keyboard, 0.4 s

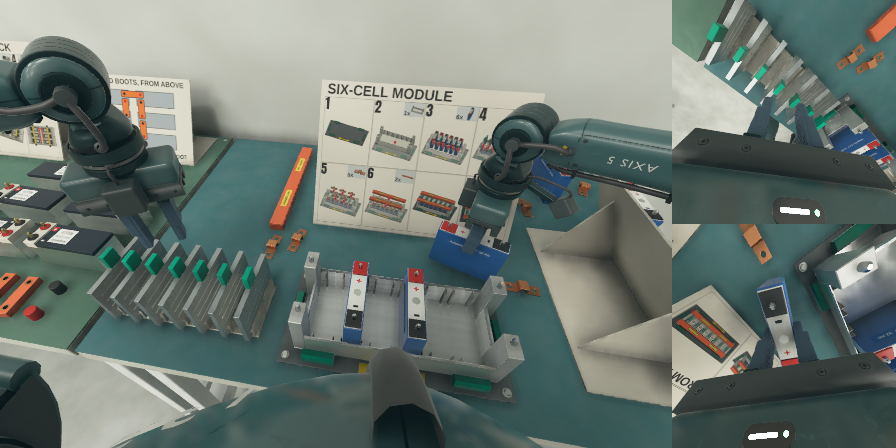R 242 401 349, 0 100 0, -50 0 -87, 27. L -245 313 285, 0 100 0, 94 0 35, 33. Base. Head 10 46. Camera 492, 0 72 70, 100 0 0

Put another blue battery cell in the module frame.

R> a39 r68 s16 q17 x27
